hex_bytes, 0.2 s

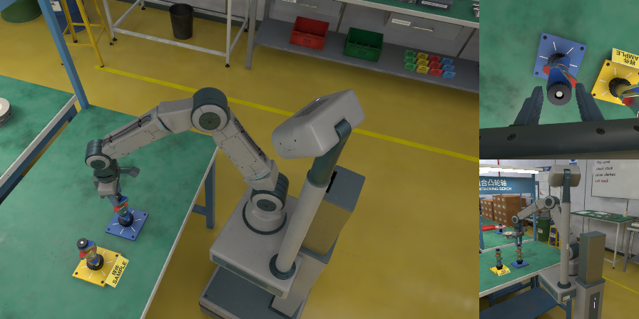R -357 1028 630, 1 100 -1, 8 -1 -100, 43. Base. Camera 1221, 4 79 62, 100 -6 0

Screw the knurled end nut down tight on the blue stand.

7FE8037FC8088113219B0800800800
